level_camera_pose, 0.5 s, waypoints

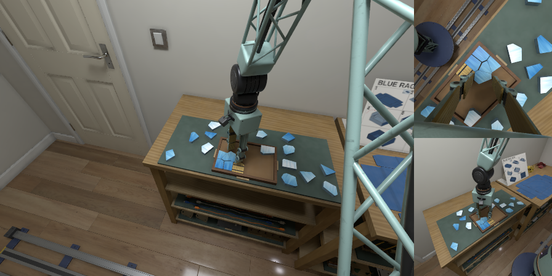R 119 614 494, 0 100 0, -34 0 94, 61. Camera 674, 0 73 68, 100 0 0
R530654373500600500466500594061

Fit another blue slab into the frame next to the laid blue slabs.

R531648395500600500427500568069
